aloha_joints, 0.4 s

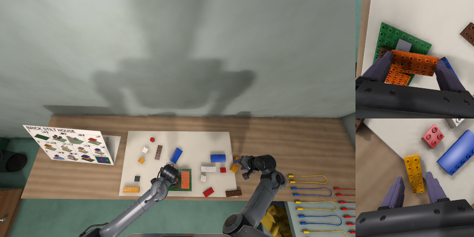R joints -5 -9 52 88 -62 -83 44, 272 -378 860, 1 20 -98, 57 80 16, 46. L joints -13 12 -50 100 20 -82 -46, 222 38 879, 1 1 -100, 98 21 1, 89. Torso joints 657. Base. Head 0 68. Camera 217 0 1765, 37 0 -93, 0 -100 0
[-0.225, 0.216, -0.879, 1.743, 0.344, -1.428, -0.801, 0.94, -0.093, -0.151, 0.907, 1.536, -1.080, -1.452, 0.768, 0.49, 0.657, 0.000, 0.000, 0.000, -0.001, 1.187]

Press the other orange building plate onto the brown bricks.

[-0.193, 0.229, -0.999, 1.717, 0.276, -1.416, -0.852, 0.84, -0.096, -0.147, 0.899, 1.536, -1.073, -1.447, 0.770, 0.49, 0.657, 0.000, 0.000, 0.000, 0.000, 1.187]
